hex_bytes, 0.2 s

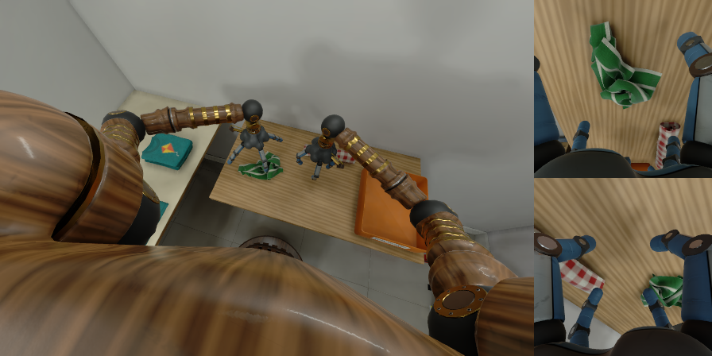R 236 813 449, 0 100 0, -99 0 16, 115, tips 0 -67 179, 67 0 179, 0 67 179, -67 0 179. L -56 812 519, 0 100 0, -46 0 89, 195, tips 0 109 179, 143 0 160, 0 -109 179, -143 0 160. Base. Camera 1780, 0 91 42, 100 0 0

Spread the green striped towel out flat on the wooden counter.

80080080080080080068E8008008008008008008008008008008008008008008008008008000008007E9801800800800800800800800800800800800800
